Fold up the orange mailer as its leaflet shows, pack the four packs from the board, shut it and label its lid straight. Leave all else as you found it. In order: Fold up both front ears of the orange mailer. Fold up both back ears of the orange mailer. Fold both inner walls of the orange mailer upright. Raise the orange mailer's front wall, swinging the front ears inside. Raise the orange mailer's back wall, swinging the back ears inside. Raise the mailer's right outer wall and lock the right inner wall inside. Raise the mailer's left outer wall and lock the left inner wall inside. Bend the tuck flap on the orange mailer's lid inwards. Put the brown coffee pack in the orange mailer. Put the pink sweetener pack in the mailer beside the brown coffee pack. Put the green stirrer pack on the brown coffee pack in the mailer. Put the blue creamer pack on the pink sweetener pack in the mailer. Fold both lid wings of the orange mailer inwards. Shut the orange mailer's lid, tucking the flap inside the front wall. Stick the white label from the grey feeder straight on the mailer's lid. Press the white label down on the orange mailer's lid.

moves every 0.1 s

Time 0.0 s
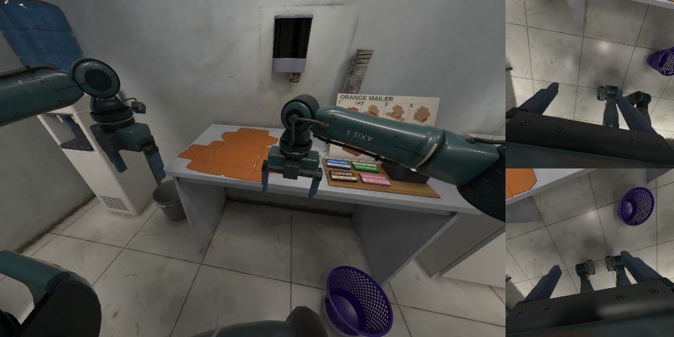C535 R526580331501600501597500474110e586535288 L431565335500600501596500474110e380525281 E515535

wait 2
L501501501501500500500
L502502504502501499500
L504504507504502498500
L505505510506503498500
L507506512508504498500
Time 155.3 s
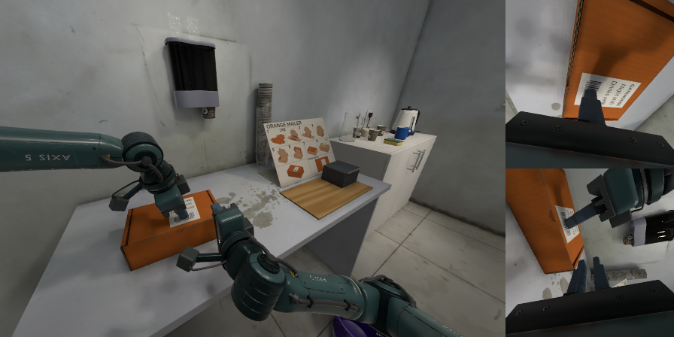C524 R479566334455509589494400507014e568598297 L456576341510594532450477583000e398509271 E490524

R500498500500500500536 L498485500500500500540
R500492500 L490476495500500500540e496490488
R500484500 L481465490500500500540
R500480500 L476458487500500500539
R499481500 L476459487
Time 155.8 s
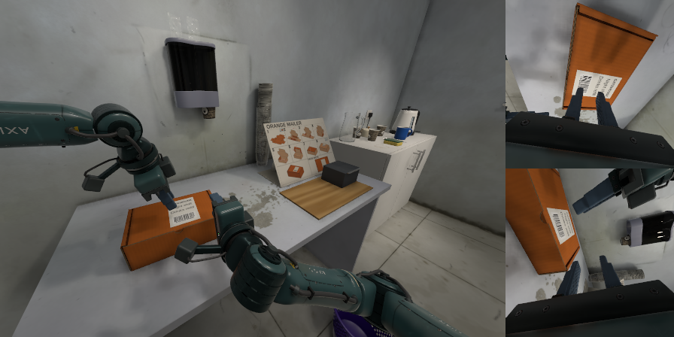C524 R479561334454509589494400507041e566595299 L449561337510594532450477583029e394505263 E490524

R500480500 L475458487
R500481499 L477461488
R500488500 L486476492
L495491497
hold
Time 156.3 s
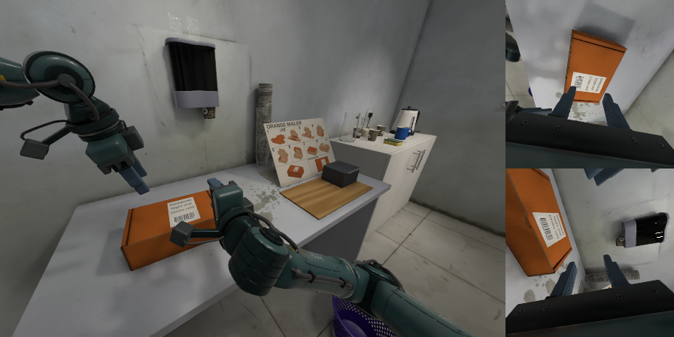C524 R479553334454509589494400507050e562592303 L441546333510594532450477583050e390504255 E490524

hold
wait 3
L500501501
hold
hold
hold
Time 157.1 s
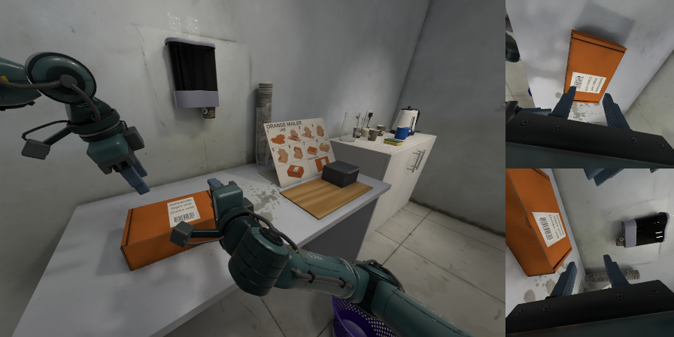C524 R479553334455509589494400507050e562592302 L440547333510594532450477583050e390504255 E490524

hold
hold
hold
hold
hold
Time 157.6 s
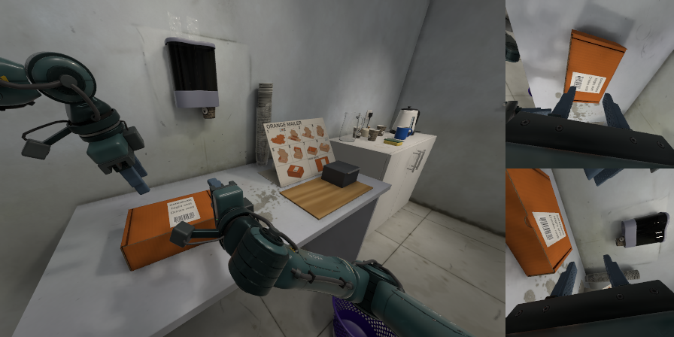C524 R479553334455509589494400507050e562592302 L440547333510594532450477583050e390504255 E490524

done
